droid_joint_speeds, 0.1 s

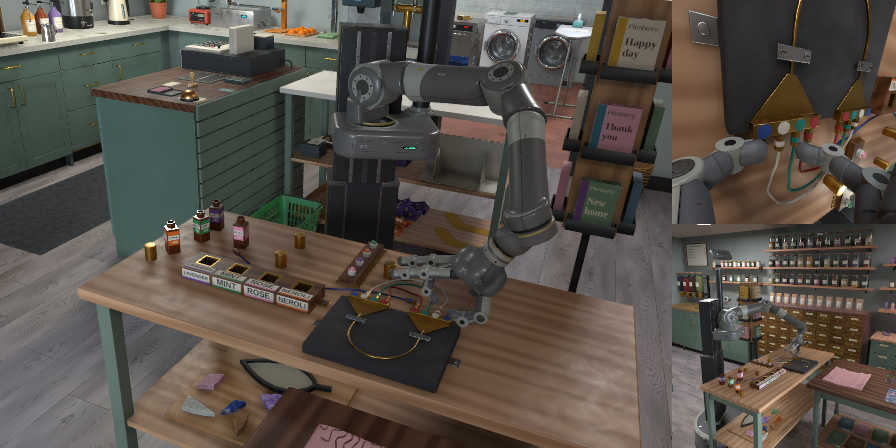R joints -50 78 -53 72 7 85 93, 622 107 47, -21 -48 -85, -35 -77 53, 28, tips 0 -29 159, 30 124 157, 0 22 160, -30 125 157. Torso joints 859. Base. Camera 1697 -200 746, -90 6 -42, 5 100 5

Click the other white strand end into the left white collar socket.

[-0.14, -0.32, -0.09, 0.47, -0.05, -0.18, -0.17, 0.78, 0.000, 0.000, 0.000, 0.000, 0.000, 0.000, 0.000, 0.000, 0.000, 0.000, 0.000, 0.000, 0.000, 0.000, 0.000, 0.00]
